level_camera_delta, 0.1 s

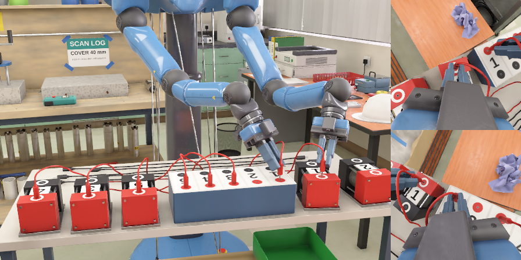R 214 428 1075, 45 76 -47, -72 0 -69, 13. L 347 429 1098, -29 77 -57, -89 0 45, 13. Base. Camera 1399, 0 29 96, 100 1 0

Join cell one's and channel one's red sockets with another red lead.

R500506500500500500487 L500507500500500500488 B500500500
